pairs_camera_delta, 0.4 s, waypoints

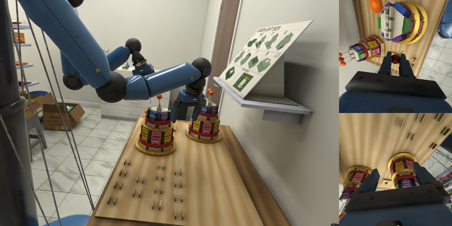R 61 21 869, -23 81 53, -87 6 -48, 94. L -94 -114 1046, 34 89 29, -93 28 23, 24. Base. Camera 523, 11 -94 -33

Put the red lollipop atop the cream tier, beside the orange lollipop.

R: position x=+0 y=+0 z=+0 grip=+1 | L: position x=+41 y=-10 z=-73 rotation rx=-0.6 ry=-4.6 rz=-1.7 grip=-2 | base forward=+0 left=+0 turn_left=+0.0
